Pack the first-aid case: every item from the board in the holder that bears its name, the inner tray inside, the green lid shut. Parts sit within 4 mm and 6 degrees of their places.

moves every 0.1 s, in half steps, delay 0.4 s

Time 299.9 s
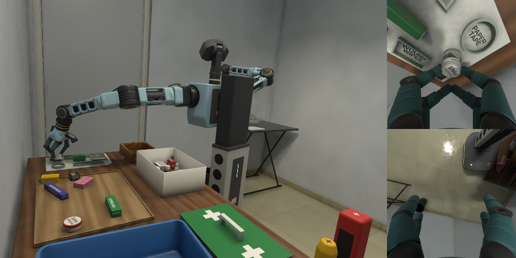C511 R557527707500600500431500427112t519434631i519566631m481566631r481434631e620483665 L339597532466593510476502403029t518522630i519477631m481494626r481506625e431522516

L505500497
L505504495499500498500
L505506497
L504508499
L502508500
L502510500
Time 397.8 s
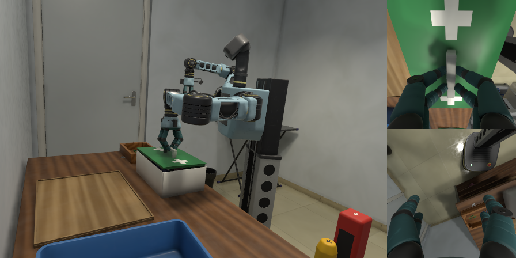C511 R491527640500600500510500400112t519434631i519566631m481566631r481434631e565484660 L479572507504599486586504551009t519512630i519486631m481486630r481512630e503521443

L500506500
hold
hold
hold
L502498500
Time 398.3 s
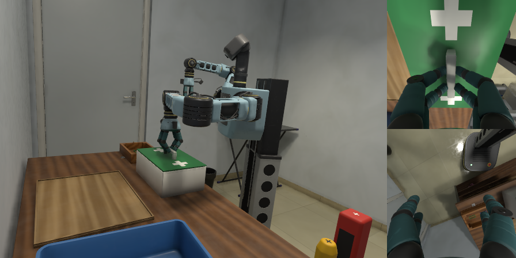C511 R491527640500600500510500400112t519434631i519566631m481566631r481434631e564484660 L479574507506599489586501552009t519512630i519486631m481486630r481512630e504522442

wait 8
Lt500490496i500518492m500516493r500484493
Lt500501500i500501500m500501500r500501500
Lt500502500i500498500m500498500r500502500
L502500500t500503500i500497500m500497500r500503500
hold
hold
hold
Lt500501500m500501500r500501500
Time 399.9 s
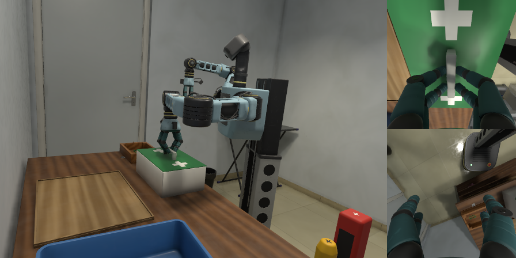C511 R491527640500600500510500400112t519434631i519566631m481566631r481434631e565484660 L479574507506599489586501552013t519514631i519485631m481485631r481514631e504522442

L502490499t500502500m500500501r500502500
L500474498i500499500
L502452499t500512500i500488500m500488500r500512500
L504432499t500516500i500484500m500484500r500516500
L515416495e504446499
L530406493r500509500e517424490
L542408487e523424489
